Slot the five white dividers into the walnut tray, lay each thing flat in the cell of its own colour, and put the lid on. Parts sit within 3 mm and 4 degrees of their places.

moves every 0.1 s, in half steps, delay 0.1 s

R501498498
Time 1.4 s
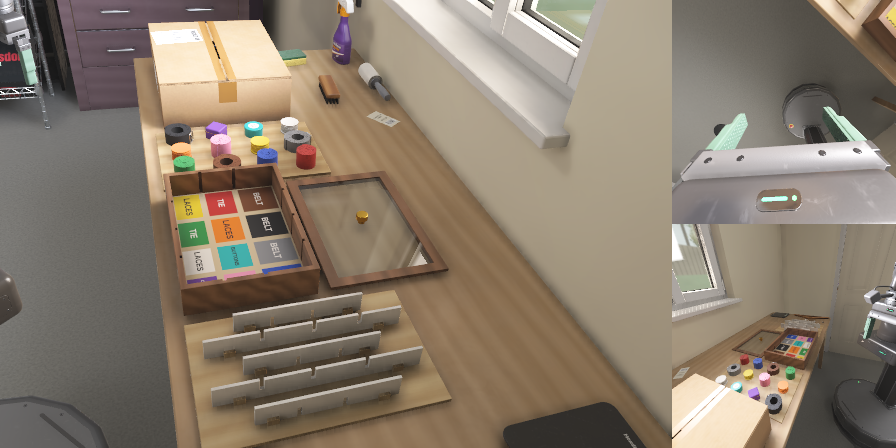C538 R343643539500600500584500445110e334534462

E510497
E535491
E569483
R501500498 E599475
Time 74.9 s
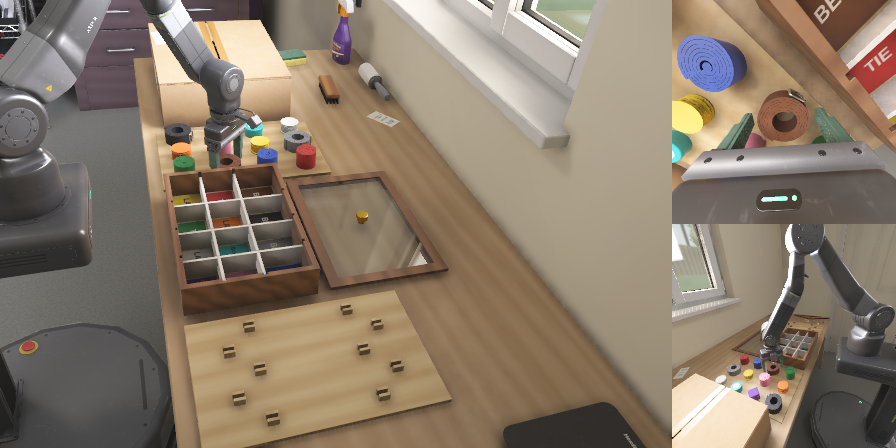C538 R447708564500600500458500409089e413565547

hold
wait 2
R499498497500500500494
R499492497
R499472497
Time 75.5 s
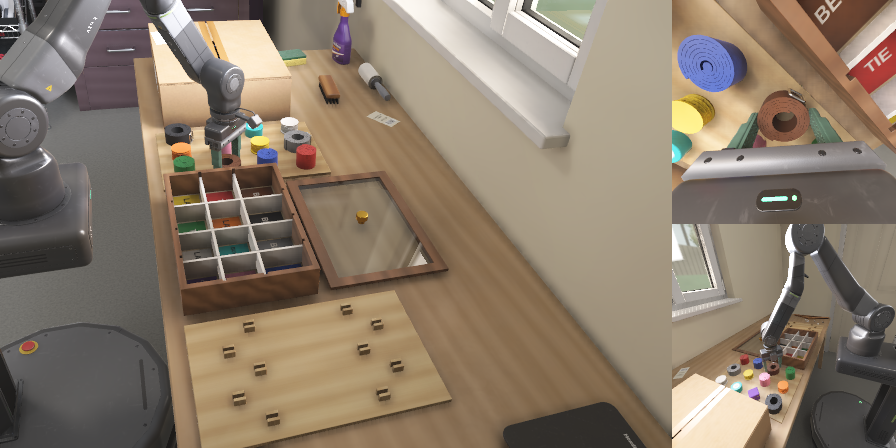C538 R447708565500600500458500409071e413565547

R499446497
R503416492
R514406479
R536418451
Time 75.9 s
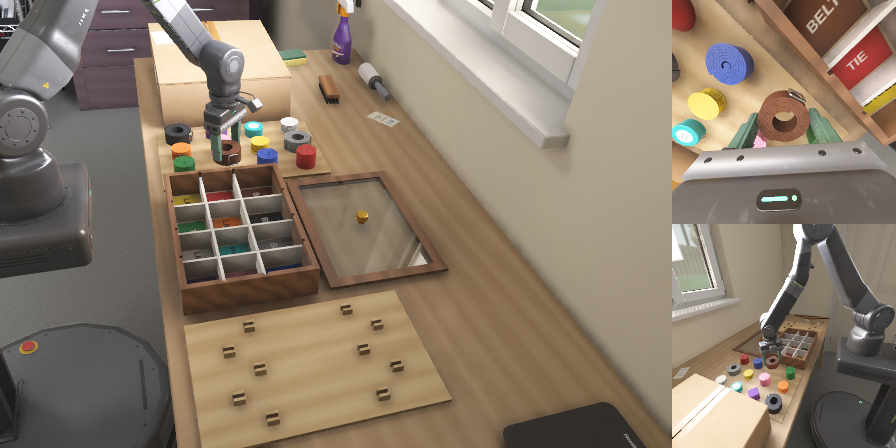C538 R448694564500600500458500409071e409557542

R557444429
R568472414
R568494414
R561506422
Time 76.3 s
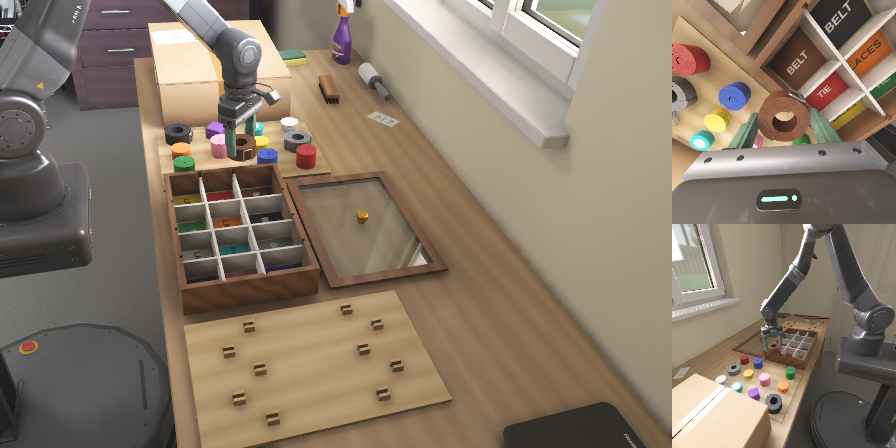C538 R460685548500600500458500409071e410550528

R547512438
R529518459
R515516480
R505508491
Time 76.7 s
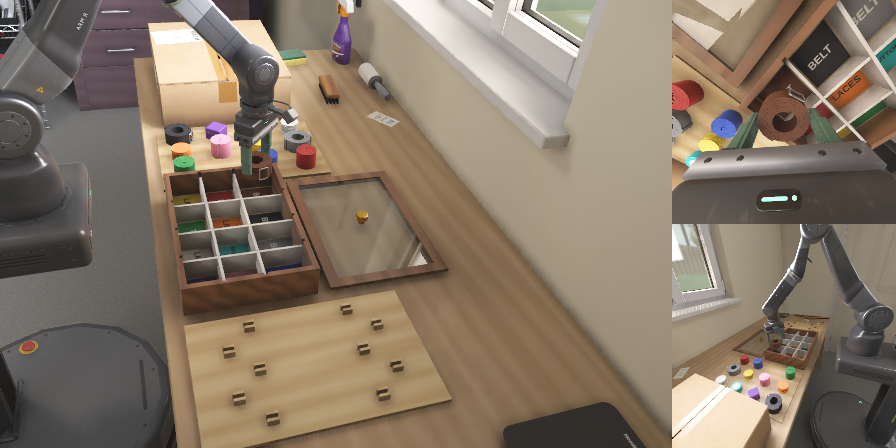C538 R469688536500600500458500409071e418552522

hold
R498498499
hold
R498502499
R498512499
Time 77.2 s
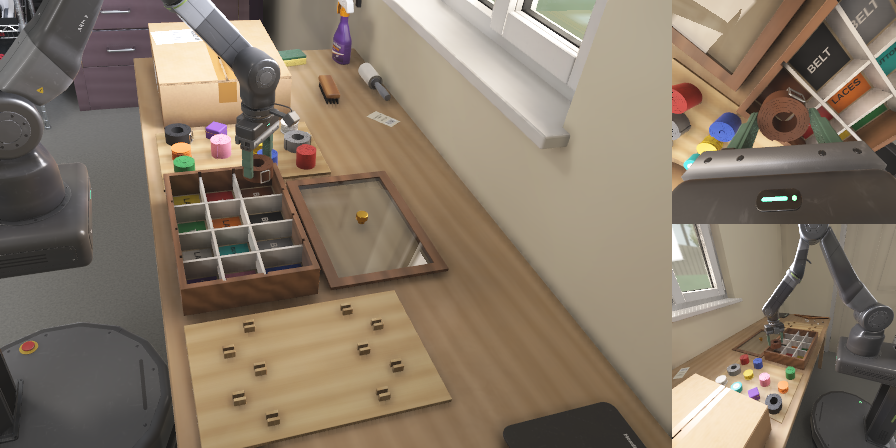C538 R469689536500600500458500409071e420553522

R498524499
R498534499
R498542499
R500544500
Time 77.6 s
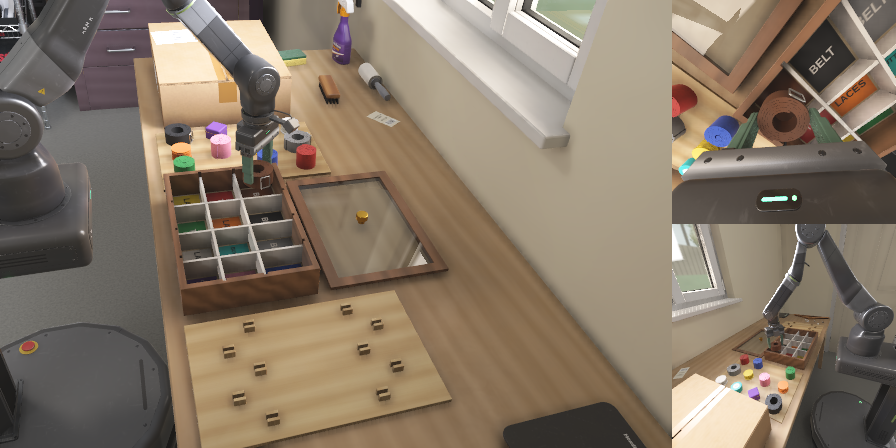C538 R469694536500600500458500409071e423556524

R500542500
R498536499
R498528499
R499518497
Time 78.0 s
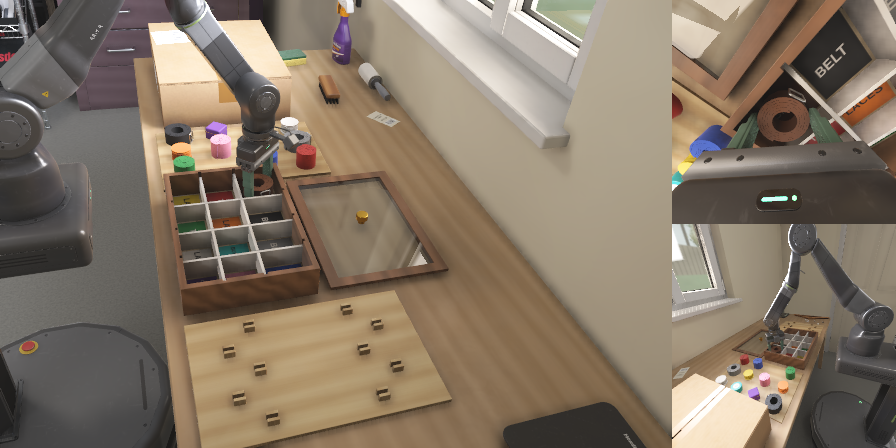C538 R470703536500600500458500409071e428562528

R499510497
hold
R498500499
hold
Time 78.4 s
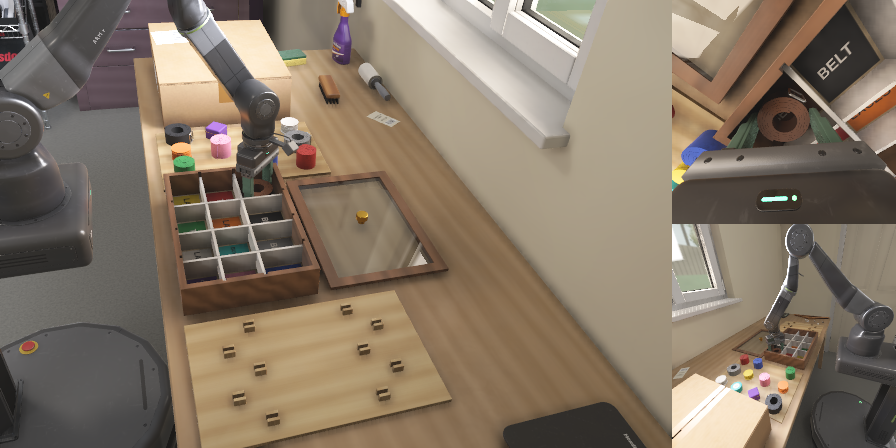C538 R469706536500600500458500409071e429564529

hold
R498500499500500500510
R498500499500500500507
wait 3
R500500500
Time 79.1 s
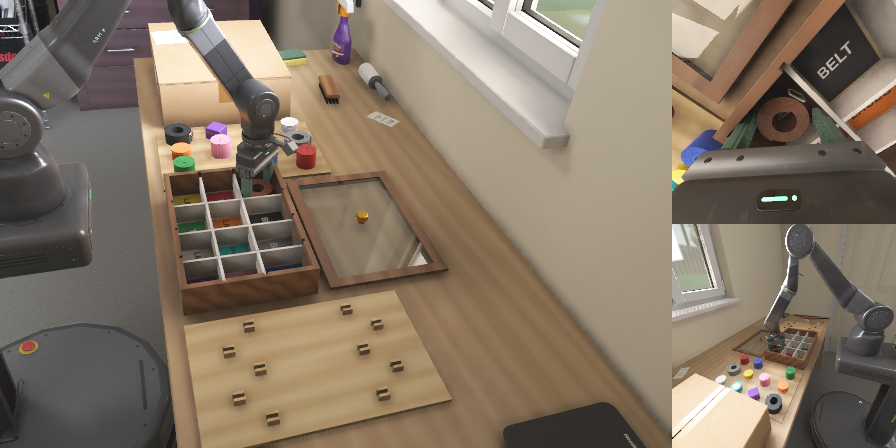C538 R469706536500600500458500409081e429564529

R500492500
R500474500
R498450499
R500426500
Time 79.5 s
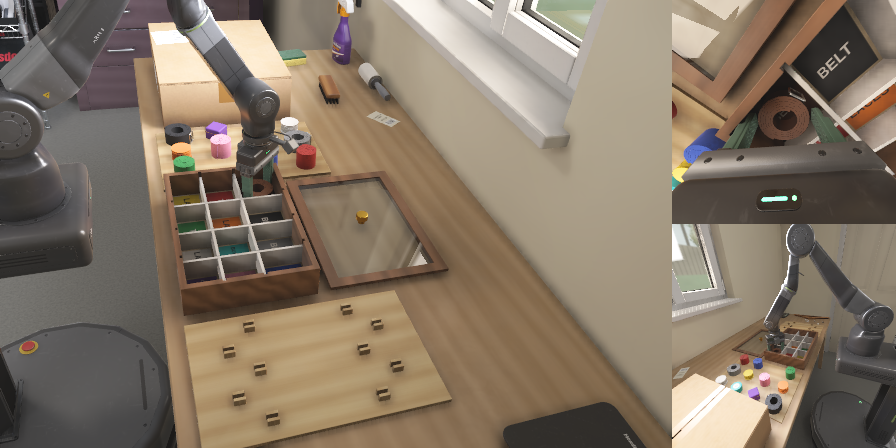C538 R470704536500600500458500409078e428563528

R505420517
R514436556500502500500
R525460593500504500500
R533484611500504500500
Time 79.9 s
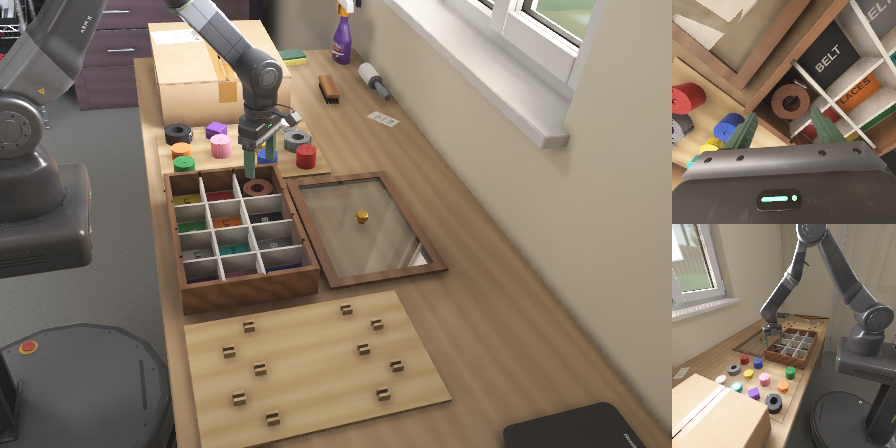C538 R471689542500600500458500409078e420555525

R535500618500506500500
R534506620500506500500
R532504619502506501500
R533504617503506499500
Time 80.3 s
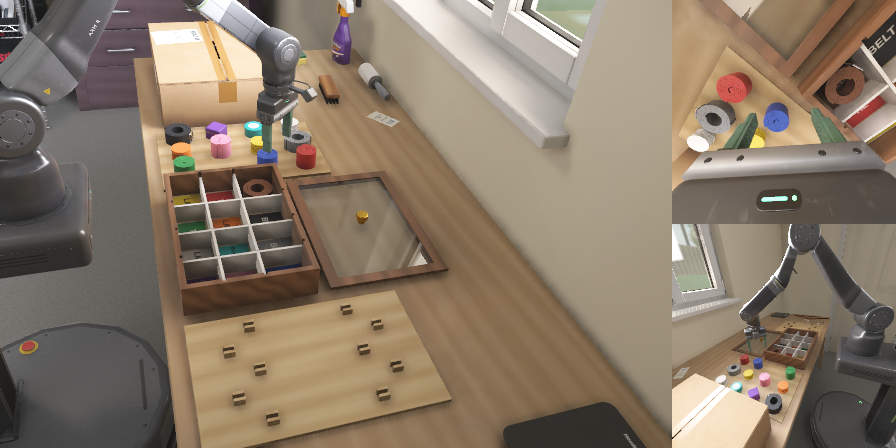C538 R479688567500600499454499411078e421563537

R533504613
R530504602500504500500
R524502583
R516502557
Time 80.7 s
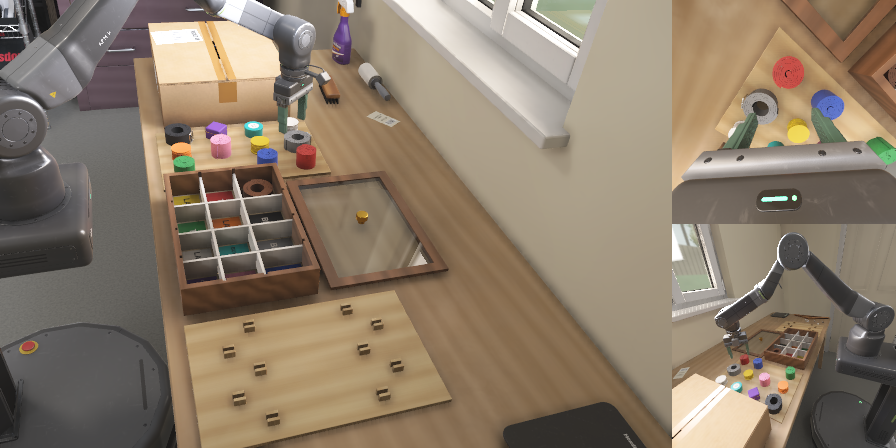C538 R487689592500600499451499413078e424577549

R510500533503500499500
R504498512
hold
hold
